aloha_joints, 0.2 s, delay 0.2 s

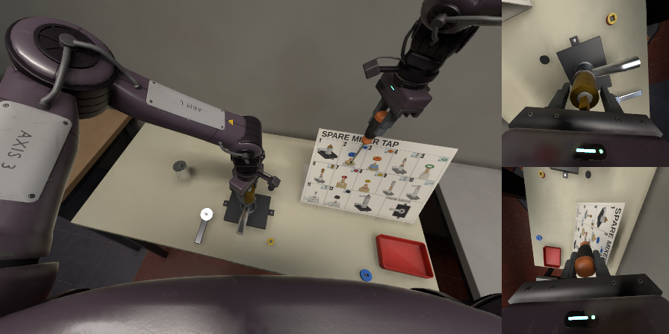R joints 144 42 -145 97 -73 35 -141, 501 -323 382, 0 0 -100, 100 2 0, 29. L joints 105 4 -130 95 -50 11 -127, 439 9 140, 0 0 -100, -80 60 0, 58. Torso joints 855. Base. Head 0 55. Camera 129 -2 734, 57 0 -82, 0 -100 0
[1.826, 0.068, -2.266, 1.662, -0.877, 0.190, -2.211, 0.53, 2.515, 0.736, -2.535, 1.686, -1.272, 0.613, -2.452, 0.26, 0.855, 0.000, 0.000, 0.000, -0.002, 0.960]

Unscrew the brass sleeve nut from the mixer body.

[1.854, 0.046, -2.304, 1.667, -0.833, 0.213, -2.563, 0.17, 2.515, 0.736, -2.534, 1.685, -1.273, 0.614, -2.452, 0.00, 0.855, 0.000, 0.000, 0.000, -0.001, 0.960]
